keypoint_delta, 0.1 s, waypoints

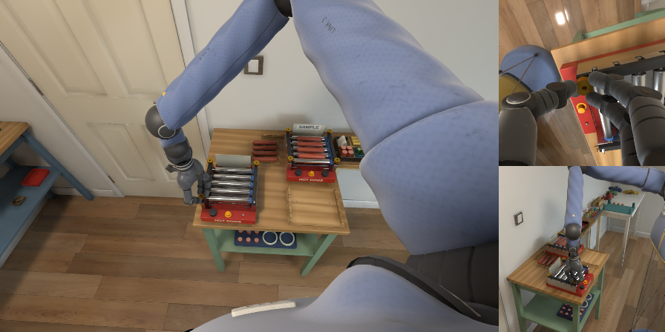R -187 743 454, 11 99 -4, 37 0 93, 13, tips 0 -18 176, 15 18 177, -15 16 177. Base. Head -19 51. Camera 871, 0 78 63, 100 0 0

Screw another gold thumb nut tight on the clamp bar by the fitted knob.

R500505500504500512495500490t500510496i500493498m500492497 B500500500 E502499
